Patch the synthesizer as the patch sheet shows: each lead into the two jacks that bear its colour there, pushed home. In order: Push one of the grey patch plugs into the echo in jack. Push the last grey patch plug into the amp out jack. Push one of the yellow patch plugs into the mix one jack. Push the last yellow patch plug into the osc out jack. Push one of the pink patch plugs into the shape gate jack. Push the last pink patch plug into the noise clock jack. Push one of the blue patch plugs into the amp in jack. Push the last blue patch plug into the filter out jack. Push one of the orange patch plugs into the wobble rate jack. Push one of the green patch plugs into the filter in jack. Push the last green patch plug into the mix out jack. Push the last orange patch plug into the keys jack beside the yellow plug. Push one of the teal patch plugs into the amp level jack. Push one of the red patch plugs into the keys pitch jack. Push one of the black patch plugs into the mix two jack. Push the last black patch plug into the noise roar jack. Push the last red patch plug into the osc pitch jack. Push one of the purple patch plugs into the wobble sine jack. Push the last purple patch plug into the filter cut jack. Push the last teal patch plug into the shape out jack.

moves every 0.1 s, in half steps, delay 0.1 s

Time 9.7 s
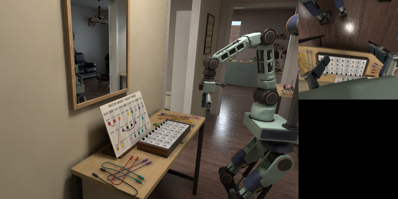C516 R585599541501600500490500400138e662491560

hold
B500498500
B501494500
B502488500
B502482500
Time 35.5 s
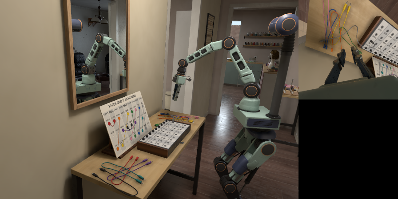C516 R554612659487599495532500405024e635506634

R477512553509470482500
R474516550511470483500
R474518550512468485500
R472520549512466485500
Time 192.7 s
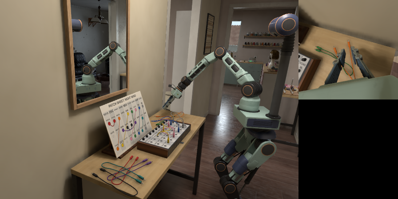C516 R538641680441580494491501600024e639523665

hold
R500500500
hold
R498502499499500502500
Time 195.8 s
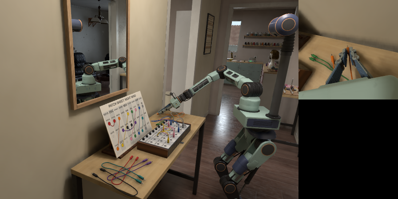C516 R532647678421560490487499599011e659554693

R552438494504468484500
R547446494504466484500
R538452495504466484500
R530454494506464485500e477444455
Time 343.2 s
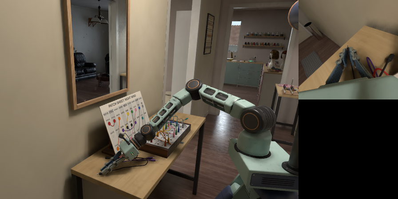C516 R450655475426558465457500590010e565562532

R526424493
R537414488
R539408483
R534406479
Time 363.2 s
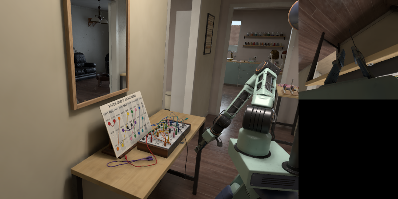C516 R587675558465586538426500432027e665545530

R503612503503466503500e589660487
R500612504502466505500e558640484
R499614504502466505500e533624487
R497606503503468503500
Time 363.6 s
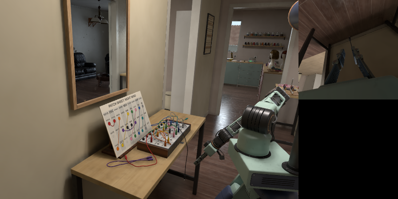C516 R587699559453583530446499416027e678577527

R494596504501470503500e496584500
R494570504501478503500e491564501
R497544503502486501500e490538503
R499520502
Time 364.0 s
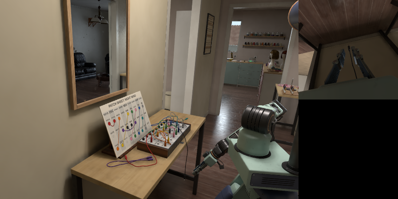C516 R585715560447582522461499408027e677591528

R500504500
hold
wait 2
R499500502
R495504502
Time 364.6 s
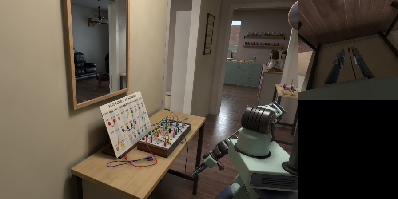C516 R585716560447582522462500408027e677591528

R490508505
R481516510e490524503
R473524513e486536503
R470526512e481538505
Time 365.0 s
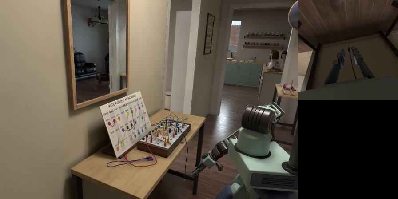C516 R582719562447582522462500408027e674596529

R470526512e481536505
R473522513e484534502
R478518513502500501500e483526504
R479514509e485518505
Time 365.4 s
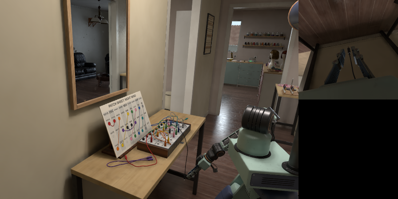C516 R576724564447582521462500408027e670603530

R485510507e488514504
R488508504e490510503
R492504503e493508502
Re497504501
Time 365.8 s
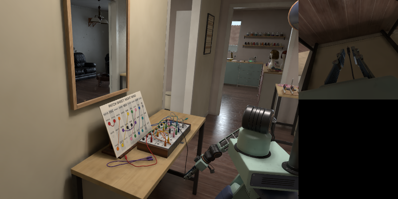C516 R573726566447582522462500408027e667605531

hold
R500500500
hold
R500500500500500500473
hold
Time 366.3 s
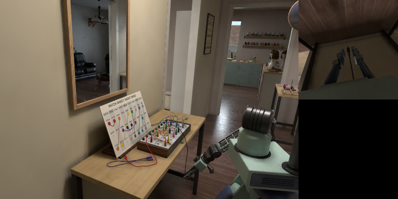C516 R573726566447582522462500408027e667605531

hold
hold
hold
hold
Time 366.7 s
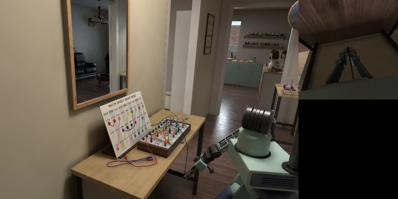C516 R573726566447582522462500408011e667605531

hold
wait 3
R508486497
R516468491
R531444486
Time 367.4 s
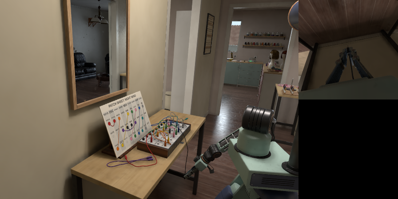C516 R574724565447582522462500408011e670603530

R538424480e549436478
R539410481498502499500e550420476
R532404482
R523396485498504499500
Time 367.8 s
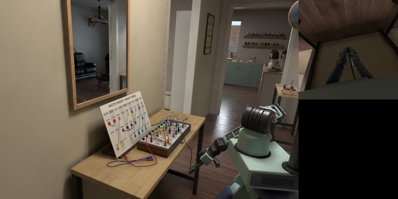C516 R582707562448582523461500408011e680587525

R513392488496508499500
R507392492497510497500
R505392493497510497500
R503392493497510497500e483380487
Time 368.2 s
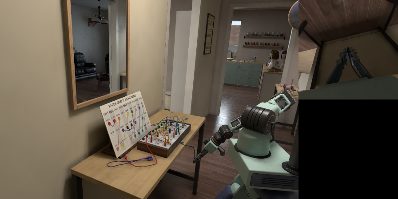C516 R585684559451584525455500411011e683565521

R498390493497512497500e467372485
R489394496496518494500
R481394495494524493500
R472394494492528493500
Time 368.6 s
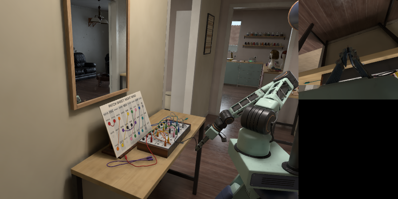C516 R584660557458586528445500417011e675538517

R468396494493530491500
R463404496494530493500
R458410499495532496500
R453422499495536496500
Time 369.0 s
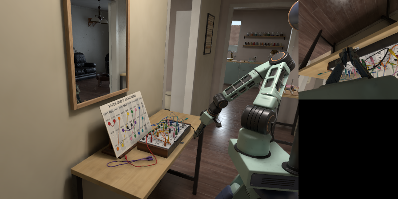C516 R578638556470590532427500431011e660516510

R449432500496538499500e436454488
R446440501498538499500e439464496
R446444501500536500500e437468497
R444450502502536501500e431472495
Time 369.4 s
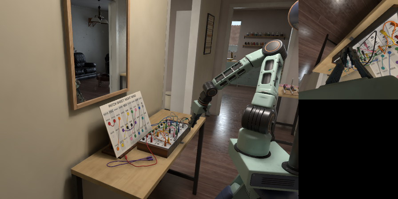C516 R567624556482591536411500455011e645507508

R445458505502538501500e428478498
R444468506506538502500e423484505
R443476508508536501500e421490510
R443484508510534502500e419500516
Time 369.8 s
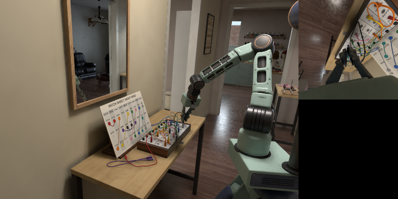C516 R555616556492590543402500481011e629503509

R445488509512536502500e419508520
R445496509513536501500e416518528
R445508509513534499500e409530536
R445532509514530497500e403546542
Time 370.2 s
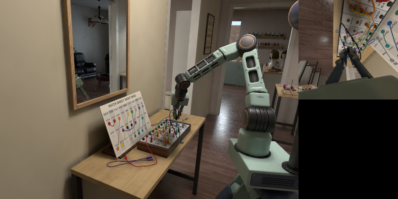C516 R543614558505586550400501509011e610507515

R450552507514526497500
R464560503511518498500
R477562500507510498500
R491560496e465540525
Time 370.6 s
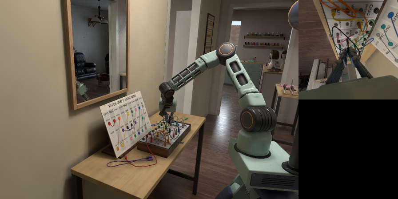C516 R533625560517581556403502526011e592518522

R496556494500500500500e476536523
R499544497
R497528497
hold
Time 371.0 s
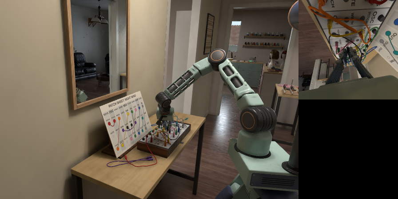C516 R532635559518581556404502527011e588524526

R500504500
hold
hold
hold
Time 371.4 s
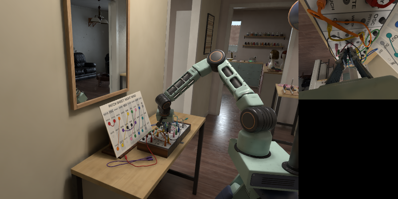C516 R532636559517581556404502527011e588524526

R502504501495500502500
R501508503492500503500
R500512504492500503500
R499514502
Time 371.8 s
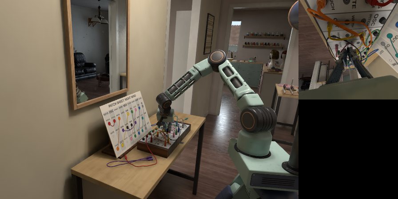C516 R532638559516583553404502527011e590525527

R500516500500500500500
R501516498
R500518500
hold
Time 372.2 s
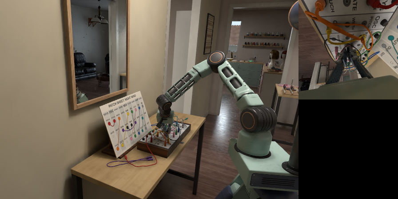C516 R532641559516583553404501526011e589526528

hold
hold
R500510500
R500518500
R500524500
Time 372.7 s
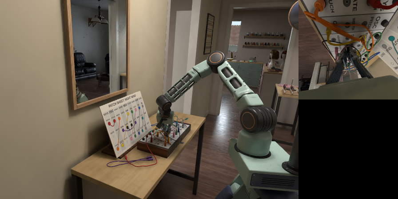C516 R532641559516583553404501527011e588527528

R500528500e498518512
R502522501
R502522501
hold
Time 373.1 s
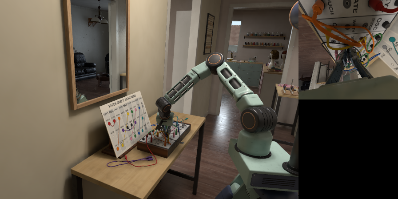C516 R532642559516582555404501527011e587528529

hold
R502510501497500501500
R500498500500500500500
R500496500
hold
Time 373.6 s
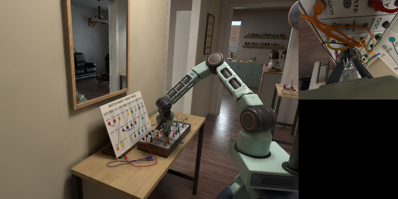C516 R532642559516582555404501527011e587527528

hold
R500496500500500500510
R500496500500500500508
hold
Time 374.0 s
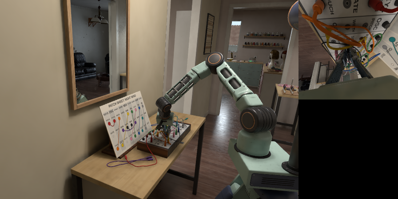C516 R532642559516582554404501527016e588527528

hold
hold
hold
R500484496500500500505
R497464492
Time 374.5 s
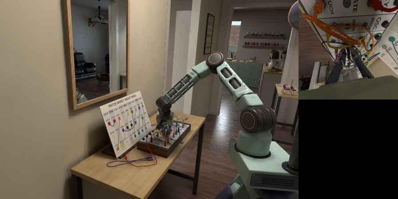C516 R532642559516582554404501527019e588526528

R492436486e516466480
R490414481e523456473
R491414479498494499500e527454468
R492428482496488499500e530460471
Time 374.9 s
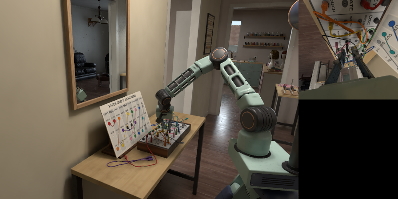C516 R530626556515583554403501526024e593517522

R494450487493478497500
R495472492490470498500
R497484492488466498500
R498490493486466497500
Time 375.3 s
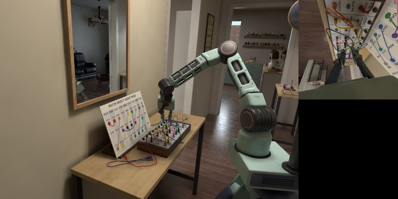C516 R529617553506586551400503508024e601511518

R498492493486464497500e545498506
R498492493486464497500e545502511
R498492493486464497500e544504513
R497490492488464498500e543508512
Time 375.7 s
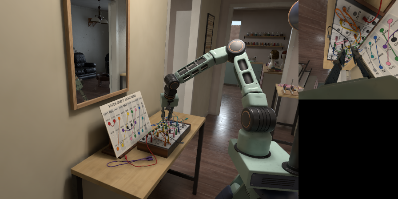C516 R529615551496590542402505480024e611511520

R498492493488464498500e541512516
R498492493486464497500e540516519
R498492493486464497500e536522522
R499492491486464497500e534526524
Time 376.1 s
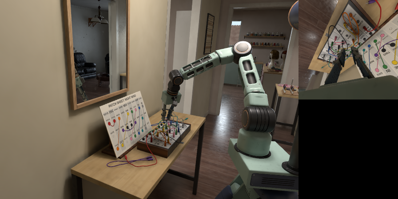C516 R528613549488594531411504454024e620515524

R497490490487464495500e527528525
R494490489489464496500e518528526
R491492484490462494500e506528524
R489492479491462490500e494526521
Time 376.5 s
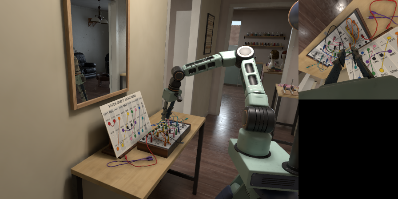C516 R528610547484597518428501431024e624521529

R487490478493464491500e484522520
R485492477493464491500e480520518
R484494475494464489500e475520516
R483496472494462487500e466520515
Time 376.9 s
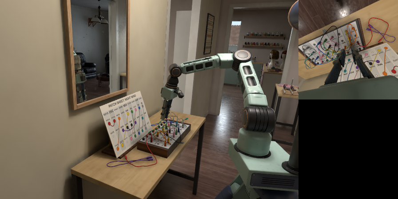C516 R525608542487599508450501414024e620525533

R482498469496462488500e461518513
R480500469496464488500
R478502468496464488500
R477502470496464488500
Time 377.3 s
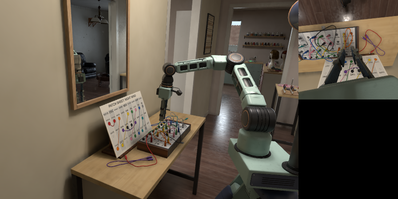C516 R521608535495600502476501403024e610529535

R478502468499464487500
R477502465501462487500e444516500
R473504464500462489500
R472506466500464489500
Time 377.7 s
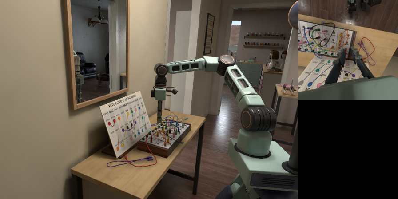C516 R516608528504600501504501400024e599532535

R473506464502464488500
R473506464502464488500
R471506463504462489500e443514487
R469506464504462489500
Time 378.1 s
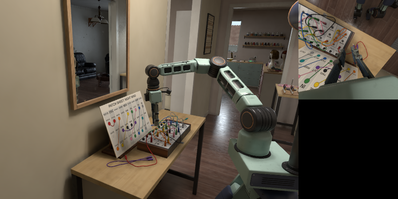C516 R510610521512599504531500405024e586534532

R467508464506462490500
R467510464506464490500
R466512466506464490500
R467514470507464492500e448516474
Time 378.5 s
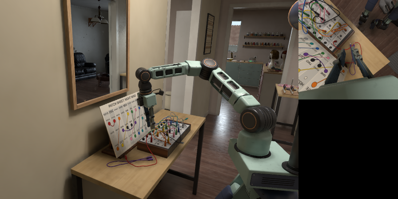C516 R503611513518597513556500417024e573536527

R466518472507462492500e452518475
R468520473509462493500e452516473
R467522474509464493500
R467524474511464494500
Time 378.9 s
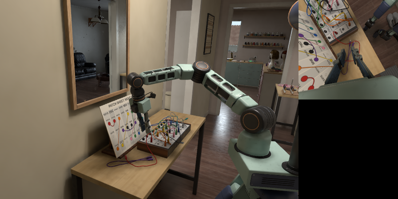C516 R496616507519595524577500437024e563540521

R470526478511464494500
R472528478513462494500
R473528481512462496500e472514478
R473530481512464496500e475516482
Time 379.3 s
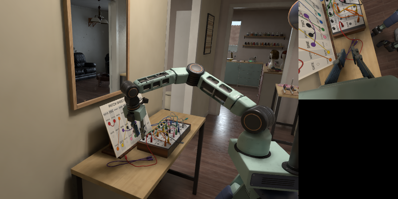C516 R489621502516591538592501460024e555543514

R474532484512464496500e477514481
R475532486512464496500e481510482
R476532489513464499500e485510488
R476532491513462501500e488508491
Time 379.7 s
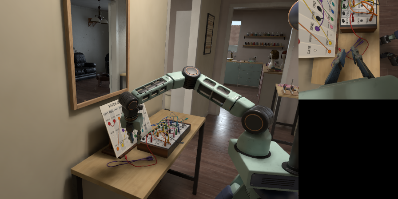C516 R484628498507587549599500487024e550546510

R476534489513462501500e493508495
R476536489511464500500
R478538491510466502500
R481536495508470501500
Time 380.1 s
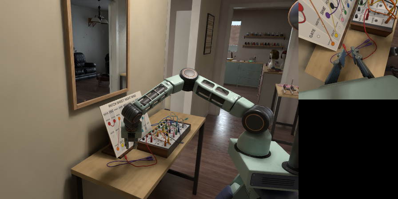C516 R479636496492582556599500514024e548548509

R489532496506480500500
R493522495504490501500
R498512499
hold
